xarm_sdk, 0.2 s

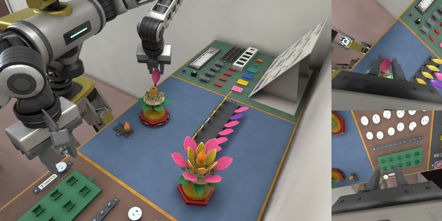R 300 -330 237, 0 0 -100, -21 -98 0, 38. L 292 153 174, -12 40 -91, 95 30 0, 29. Base. Camera 607 -522 633, -28 69 -66, 92 39 1
right.set_servo_cartesian([299.6, -330.0, 237.0, -180.0, 0.1, -12.2])
right.set_gripper_position(297)
left.set_servo_cartesian([291.6, 153.0, 173.8, 179.7, -24.8, 107.5])
left.set_gripper_position(228)
base.move(0.0, 0.0, 0.0)

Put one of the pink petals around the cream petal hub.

right.set_servo_cartesian([299.9, -329.8, 236.8, -180.0, 0.1, -12.2])
left.set_servo_cartesian([287.9, 152.2, 167.8, 180.4, -24.9, 108.1])
left.set_gripper_position(214)
